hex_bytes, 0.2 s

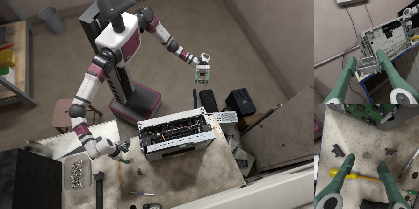R -219 1140 206, 34 94 -7, 25 -16 -95, 56. L 248 1062 667, -20 -21 -96, -97 15 17, 48. Camera 1216, -3 90 43, 100 3 0

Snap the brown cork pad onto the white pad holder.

80E94F8697168CEB6470B8008007FF8008008009EB
